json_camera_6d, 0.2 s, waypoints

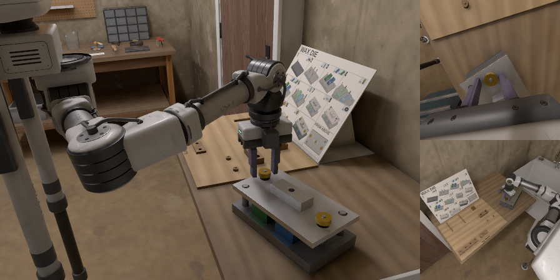R 126 69 804, 5 90 44, 97 -14 17, 40. Base. Camera 519, -5 -90 -43
{"arm": {"position": [0.126, 0.069, 0.804], "rotation": [-0.218, -0.416, 0.883, 0.975, -0.142, 0.174], "gripper": 0.040}, "base": [0.000, 0.000, 0.000]}

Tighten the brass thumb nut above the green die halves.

{"arm": {"position": [0.126, 0.076, 0.807], "rotation": [-0.215, -0.416, 0.883, 0.975, -0.141, 0.171], "gripper": 0.000}, "base": [-0.001, 0.000, 0.000]}
